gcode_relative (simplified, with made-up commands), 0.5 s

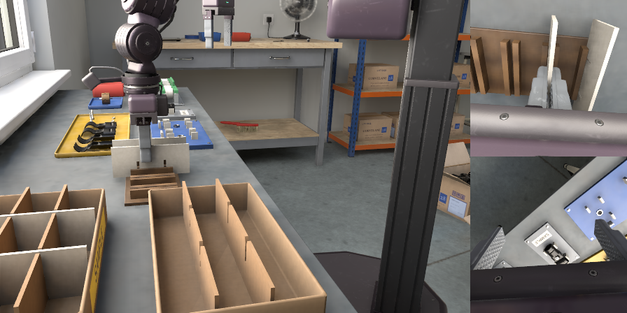R 442 27 232, 0 0 -100, 0 100 0, 110. L 378 495 48, 0 -1 -100, 59 -81 0, 3. Base. Camera -74 1130 298, 37 -88 -31, -92 -39 1

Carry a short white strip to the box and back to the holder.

T2 G91 G1 X-2.4 Y3.0 Z53.4 A0.0 B0.0 C0.0 S0.3
